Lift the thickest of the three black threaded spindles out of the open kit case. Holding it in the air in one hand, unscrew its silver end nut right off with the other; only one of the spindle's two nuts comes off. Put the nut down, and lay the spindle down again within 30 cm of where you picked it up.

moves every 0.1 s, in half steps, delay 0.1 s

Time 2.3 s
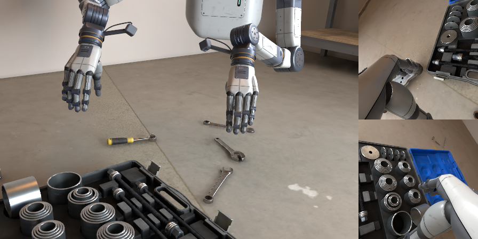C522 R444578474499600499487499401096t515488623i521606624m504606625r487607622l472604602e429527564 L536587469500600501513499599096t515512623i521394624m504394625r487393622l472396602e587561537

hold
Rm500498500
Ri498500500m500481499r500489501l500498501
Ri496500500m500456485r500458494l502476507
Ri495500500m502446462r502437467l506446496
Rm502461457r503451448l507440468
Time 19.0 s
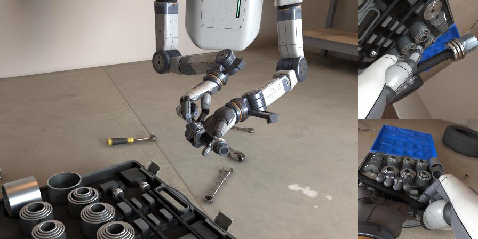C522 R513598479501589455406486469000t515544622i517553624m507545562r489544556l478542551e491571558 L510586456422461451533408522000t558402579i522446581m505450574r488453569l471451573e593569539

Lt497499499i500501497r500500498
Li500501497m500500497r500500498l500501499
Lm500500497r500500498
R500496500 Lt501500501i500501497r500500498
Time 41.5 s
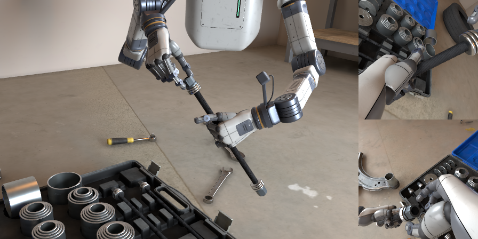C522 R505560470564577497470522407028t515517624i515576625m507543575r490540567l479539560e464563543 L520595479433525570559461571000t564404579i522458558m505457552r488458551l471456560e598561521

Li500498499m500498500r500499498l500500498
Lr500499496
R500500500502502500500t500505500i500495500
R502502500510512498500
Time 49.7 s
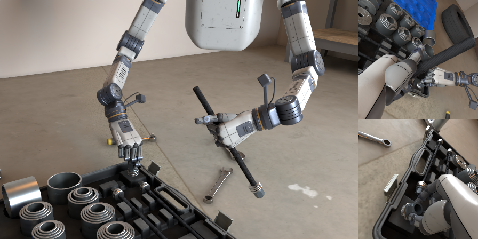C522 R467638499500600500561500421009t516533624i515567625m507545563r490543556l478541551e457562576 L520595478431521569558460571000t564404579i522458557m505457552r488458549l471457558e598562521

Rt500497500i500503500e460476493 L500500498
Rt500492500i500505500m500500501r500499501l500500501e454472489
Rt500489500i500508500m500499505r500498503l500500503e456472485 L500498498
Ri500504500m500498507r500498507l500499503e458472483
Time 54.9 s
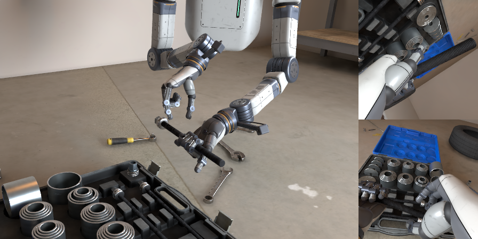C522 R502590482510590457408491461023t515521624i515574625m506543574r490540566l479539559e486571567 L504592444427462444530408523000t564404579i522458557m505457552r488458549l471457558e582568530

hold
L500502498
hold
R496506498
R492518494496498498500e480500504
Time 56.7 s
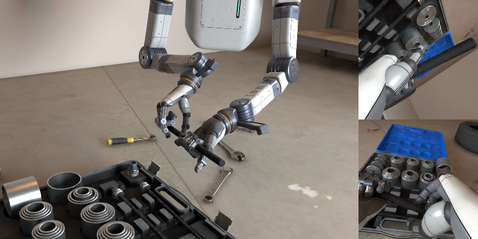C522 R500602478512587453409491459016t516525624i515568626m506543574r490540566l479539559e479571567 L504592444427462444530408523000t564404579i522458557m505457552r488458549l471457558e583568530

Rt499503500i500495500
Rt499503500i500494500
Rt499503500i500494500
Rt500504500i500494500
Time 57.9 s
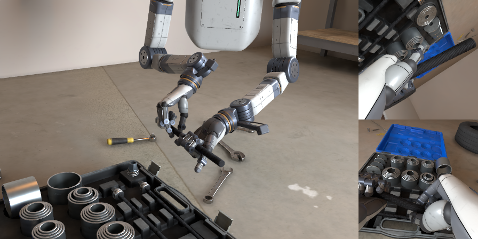C522 R500602478512587453409491459000t515537624i516558626m506544574r490540566l479539559e478571567 L504592444426462444530407523000t564404579i522458557m505457552r488458549l471457558e583568530

Rt502514495i503484494m500500497r500500497l500500498
Rt502522490i504476489
Rt502523490i504476489m500500497r500500497l501500497
Rt502523490i503477489m500500497r500500497 Lr499499498
Rt502525488i503474486m500500497r500500497l501501498
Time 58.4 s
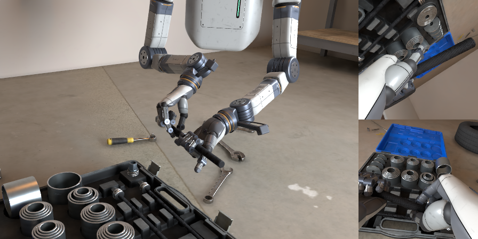C522 R500602478512588453409491459000t516540623i518555625m506544571r490540563l479540556e479571567 L504592444427462444530407522000t564404579i522458557m505457552r488458549l471457557e583568530

Rt503528486i504472485m500500497r500500497l500501498
Rt504529485i505471483m500500497r500500497l500500498 Ll500499499
Rm500500497l500500498
Rm500500497r500501497l500501498
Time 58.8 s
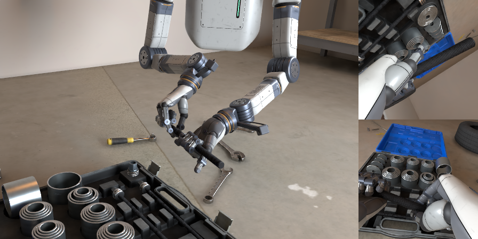C522 R500602478512588453409491459000t515541623i517554624m506544567r490540559l479540553e479571567 L504592444427463443530407522000t564404579i522458557m505457552r487458549l472458557e583568530

Ri505472484m500500497l500501498
R500494500
Rm500501498r500501499l500501499
Li500499501m500499501r500500501l500499500
hold
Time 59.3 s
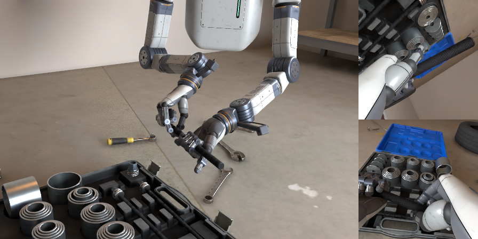C522 R500602478512588453409491459000t515541623i517554624m506545563r490542557l478542551e479571567 L504592444427463443530407521000t564404579i522458557m505457552r487458549l472458557e583568530

Rr499501499
Lm500499501r500499501l499500500
Li500500508m500501510r501501510l500499506
Li500490530m500495535r501494535l499490523
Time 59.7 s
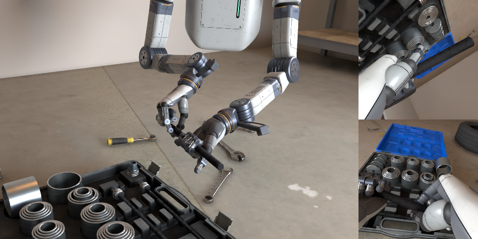C522 R500602478512588453409491459000t516541623i517554624m506545563r489543556l478542551e479571567 L504592444427463443530407521000t564404579i522458559m505457553r488458551l471458558e583568530

Li500469542m500468553r499468552l498480529
Li502465534m500462544r498466540l497474524
Li501475515m500470521l498483510
Li500488504m500487506r500489504l499492503
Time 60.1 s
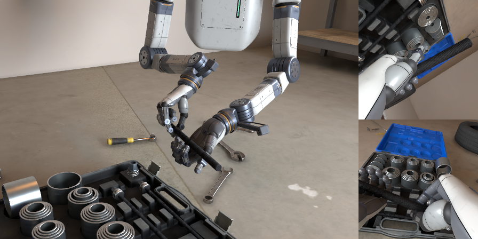C522 R500602478512588454409491459000t516541623i517553624m506545563r489543556l478542551e479571567 L504592444427463443530407521000t564404579i523428603m505428608r487431603l469436590e583568530

Li500494501m500492502r500493502
Lm500494501
hold
hold
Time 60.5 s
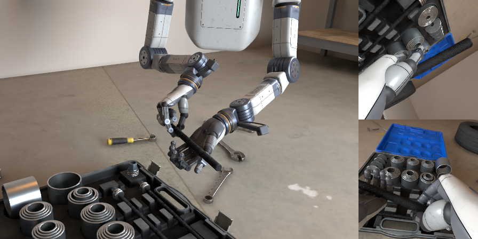C522 R500602478512588453409491459000t516541623i517553624m506545563r489543556l478542551e479571567 L504592444427463443530407521000t564404579i523420605m505417611r487422606l469432591e583568530

L502506500
L504516504
L514526512
L524532518
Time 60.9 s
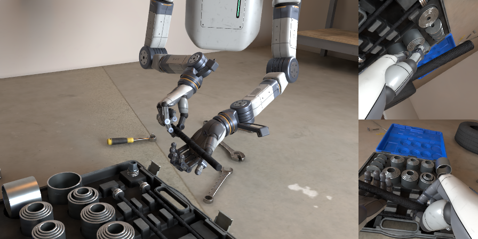C522 R500602478512588453409491459000t516541623i517553624m506545563r489543556l478542551e479571567 L504595444427463443530407521000t564404579i523420605m505416611r487422606l469432591e581569532

L538540527
L551542535
L569524529
Rt505528485i505472485 L584502520
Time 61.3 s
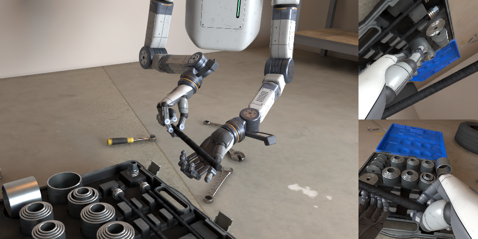C522 R500602478512588454409491459000t516541623i517553624m506545563r489543556l478542551e479571567 L514603451427463443530407521000t564404579i523420605m505416611r487422606l469432591e585571541

R496500508 L590490514
R494506520500498500500 L584486512500500500500
R491512530500496500500 L572486509
R489516538500496500500 L558490507
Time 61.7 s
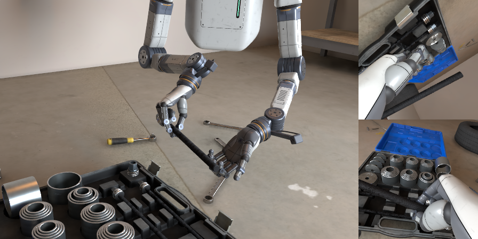C522 R499603481513588454410491458000t516541623i517554624m506545563r489543556l478542551e476570571 L533601454426464443530407521000t564404579i523420605m505416611r487422606l469432591e598569546

R485522548500496500500 L542494507
R481526558500494500500e459480549 L528494505
R479530566502492500500e453472551 L514496500
R477534574502492502500e455468555
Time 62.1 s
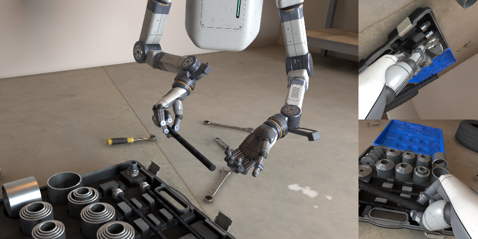C522 R495609492514588455411491454000t516541623i517554624m506545563r489543556l478542551e468566581 L541599455426463443530407521000t564404579i523420605m505416611r487422606l469432591e602568548

R475536576502492502500e457464553 L500500500
R475536576502492502500e459462549
R475536578502492500500e461460543
R477536576502492500500e465460537
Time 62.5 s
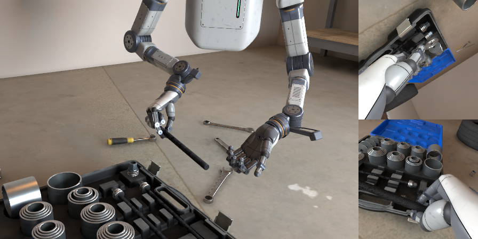C522 R490618509516590458415491449000t516541623i517554624m506545563r489543556l478542551e460558592 L541599455427463443530407521000t564404579i523420605m505416611r487422606l469432591e602568548

R477538576502492502500e471462531
R477540574502494502500e476468526
R477548572502494502500
R479554564502494500500
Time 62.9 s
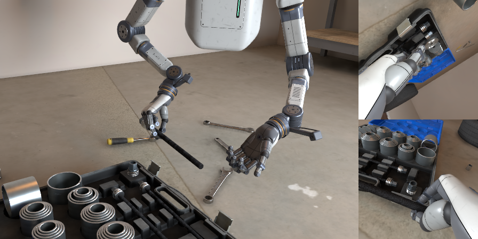C522 R485627525517591461418491444000t516541623i517554624m506545563r489543556l478542551e455551598 L541599455427463443530407521000t564404579i523420605m505416611r487422606l469432591e602568548

R483562554502494500500
R487566542
R491562532500498500500
R492554526500496500500
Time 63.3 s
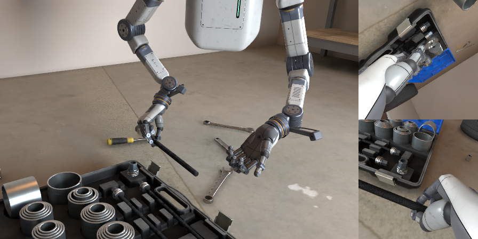C522 R482642536518591463420491440000t516541623i517554624m506545563r489543556l478542551e458553598 L541599455427463443530407521000t564404579i523420605m505416611r487422606l469432591e602568548

R494546522
R496534516
R496522510
R498514506500500500500
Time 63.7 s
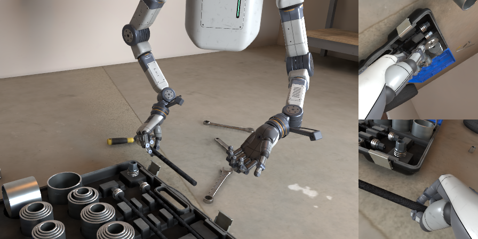C522 R480652540518591463421491439000t516541623i517554624m506545563r489543556l478542551e461556596 L541599455427463443530407521000t564404579i523420605m505416611r487422606l469432591e602568548

R498506506
hold
R500496500500500500500
hold
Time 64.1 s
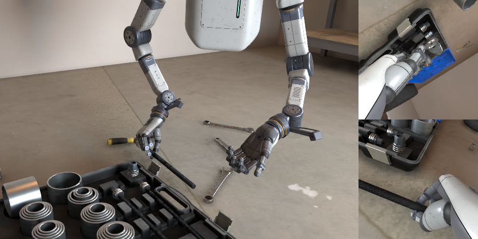C522 R480653541518591464421491439000t516541623i517554624m506545563r489543556l478542551e462557596 L541599455427463443530407521000t564404579i523420605m505416611r487422606l469432591e602568548

hold
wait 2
L500502500
hold
hold
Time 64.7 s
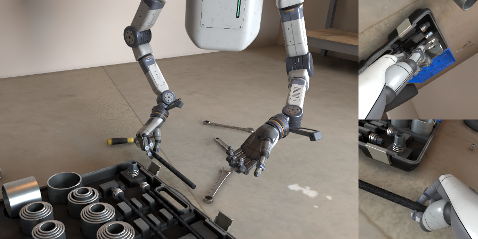C522 R480653541518591464421492439000t516541623i517554624m506545563r489543556l478542551e462557596 L541600455427463443530407521000t564404579i523420605m505416611r487422606l469432591e601568548

hold
R500502500500500500500
R500506500502500502500 L500500502
R500508500502500502500
R498508500502500502500
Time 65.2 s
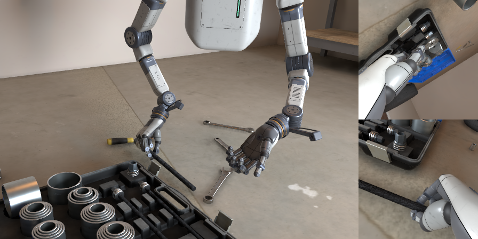C522 R480655541517592465421491439000t516541623i517554624m506545563r489543556l478542551e463558595 L541600455427463443530407521000t564404579i523420605m505416611r487422606l469432591e601568549

R498508500502500502500
R500508500502500502500
R500508500
R500508500
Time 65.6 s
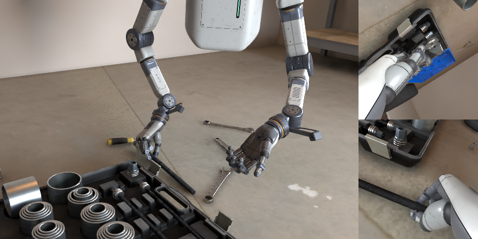C522 R480657541516593467422491439000t516542622i517554624m506545563r489543556l478542551e464559594 L541599455427463443530407521000t564404579i523420605m505416611r487422606l469432591e601568549

R500510500
R500500500
Rt504526487i506472484
hold
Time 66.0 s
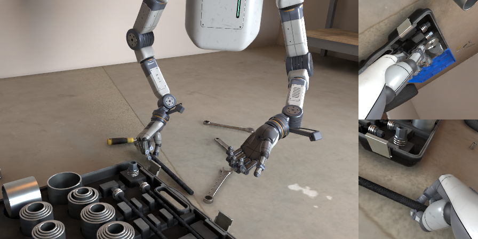C522 R480657541516593467422491439000t517542622i517554624m506545563r489543556l478542551e464559594 L541600455427463443530407521000t564404579i523420605m505416611r487422606l469432591e601568549

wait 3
Rt502514494i503485493
Rt499500500i500499500
Rt500498500i500502500
Rt500496500i499503500
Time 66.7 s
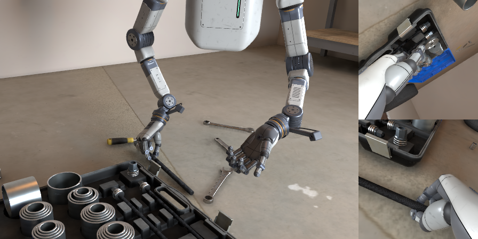C522 R480657541516593467422491439000t517541622i517556625m506545563r489543556l478542551e464559594 L541600455427463443530407521000t564404579i523420605m505416611r487422606l469432591e601568549

Rt500488501i499509500m500500502r500499502l500499501
Rt499484502i499511500m500497504r500500504l501498505
Rt499483502i499511500m500500505r500499503l500499503
Rt498484503i499507500m500500504r500498506l501498505
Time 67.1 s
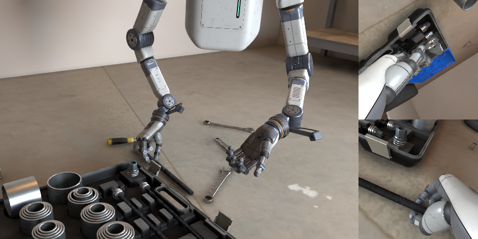C522 R480657541516593466422491439007t517533622i515567625m506543566r489542559l478541554e464559594 L541599455427463443530407521000t564404579i523420605m505416611r487422606l469432591e601568549

R500500502t497485502i499501500m500500506
R502498504t497486502i500497500m500500502r500499505l501499504
R502494504m500500502
R502488502t497492501m500500502
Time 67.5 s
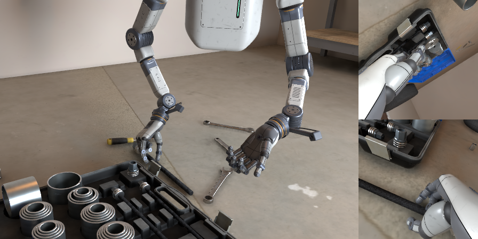C522 R480656541516593466422491439020t515521624i515569625m506543570r490540565l479539559e464558595 L541600455427463443530407521000t564404579i523420605m505416611r487422606l469432591e601568549

R500480500t499501501m500499503
R498474500t501508500m500500502
R496464500t501509499m500501502
R496452500t501506499
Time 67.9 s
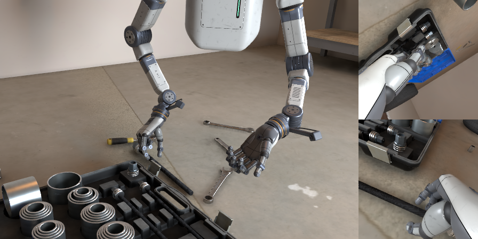C522 R480651541516593467422491439019t514521625i515568625m506543573r490540566l479539559e460555598 L541599455427463443530407521000t564404579i523420605m505416611r487422606l469432591e601568549

R490438498
R482426498
R474420498
R468422495
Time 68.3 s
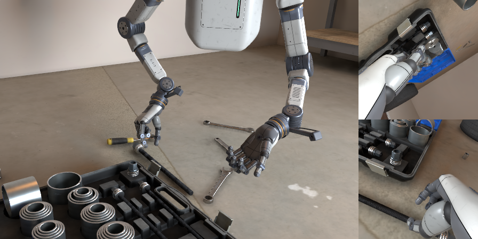C522 R477637541516593467422491439016t515525624i515568625m507544574r490540566l479539559e451545602 L541599455427463443530407521000t564404579i523420605m505416611r487422606l469432591e601568549

R468432495e446448493
R474444496
R482460496
R486472498
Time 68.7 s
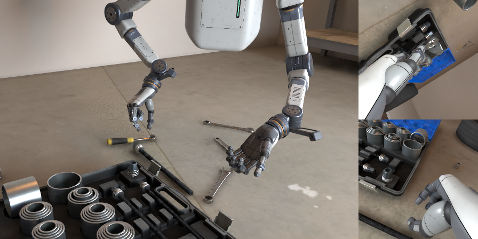C522 R471623540516593467422491438016t515525624i515568625m507544574r490540566l479539559e441535600 L541600455427463443530407521000t564404579i523420605m505416611r487422606l469432591e601568549

R492484500
hold
R500498500
hold
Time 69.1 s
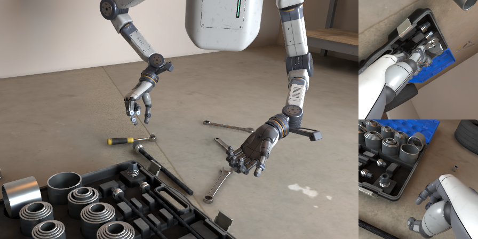C522 R470620540516593467422491438016t515525624i515568625m507544574r490540566l479539559e440533600 L541599455427463443530407521000t564404579i523420605m505416611r487422606l469432591e601568549

hold
hold
R500502500
R498504500
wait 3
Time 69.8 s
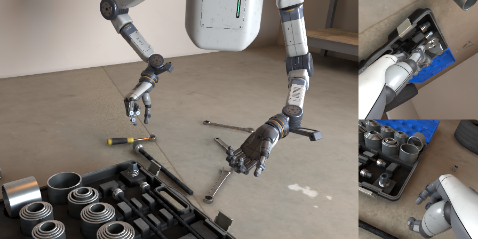C522 R470620540516593466422491438016t515525624i515568625m507544574r490540566l479539559e440533599 L541599455427463443530407521000t564404579i523420605m505416611r487422606l469432591e601568549

hold
hold
hold
hold
